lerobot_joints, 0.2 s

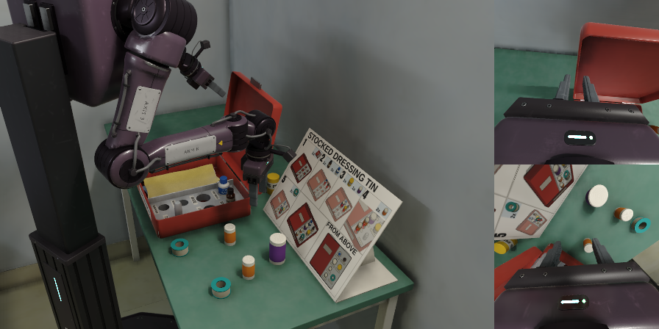R joints -28 -7 13 119 4 -90 55, 294 -294 163, -1 -1 -100, -96 -28 1, 60. L joints 10 21 -24 106 -36 -53 42, 555 61 299, 62 -34 -71, -48 -88 0, 24. Torso joints 945. Base. Camera -543 -898 868, 68 52 -51, 61 -79 0
{"right_j1.pos": -28.2, "right_j2.pos": -6.9, "right_j3.pos": 13.4, "right_j4.pos": 118.9, "right_j5.pos": 4.2, "right_j6.pos": -90.1, "right_j7.pos": 54.7, "right_grip.pos": 55, "left_j1.pos": 10.2, "left_j2.pos": 21.0, "left_j3.pos": -24.1, "left_j4.pos": 105.8, "left_j5.pos": -35.8, "left_j6.pos": -52.6, "left_j7.pos": 42.1, "left_grip.pos": 22, "t1.pos": 944.6, "forward.pos": 0.0, "left.pos": 0.0, "turn_left.pos": 0.0}

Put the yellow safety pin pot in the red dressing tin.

{"right_j1.pos": -28.1, "right_j2.pos": -6.9, "right_j3.pos": 13.4, "right_j4.pos": 118.9, "right_j5.pos": 4.2, "right_j6.pos": -90.1, "right_j7.pos": 54.7, "right_grip.pos": 55, "left_j1.pos": 10.2, "left_j2.pos": 21.0, "left_j3.pos": -23.8, "left_j4.pos": 105.8, "left_j5.pos": -36.1, "left_j6.pos": -52.4, "left_j7.pos": 42.1, "left_grip.pos": 22, "t1.pos": 944.6, "forward.pos": 0.0, "left.pos": 0.0, "turn_left.pos": 0.0}
